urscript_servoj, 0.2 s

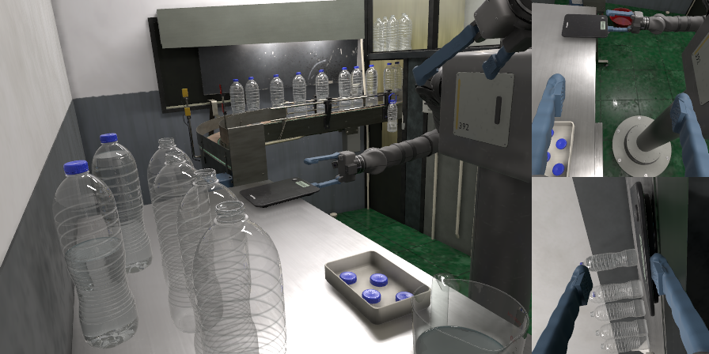R joints -50 34 21 133 -139 -4 -91, 404 -380 55, 99 16 -1, -1 0 -100, 70. L joints 59 51 -1 124 -92 121 -51, 327 195 383, 2 -82 -57, -100 -1 -2, 124. Camera 811 816 437, -20 -94 -29, -97 23 -8
servoj([-0.8799, 0.5967, 0.3693, 2.3219, -2.4232, -0.0761, -1.5909]) # right
rq_move(110) # right
servoj([1.0242, 0.8982, -0.0168, 2.1587, -1.6006, 2.1092, -0.8847]) # left
rq_move(0) # left

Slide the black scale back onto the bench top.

servoj([-0.6609, 0.5692, 0.2971, 2.2691, -2.4735, 0.0883, -1.6543]) # right
rq_move(111) # right
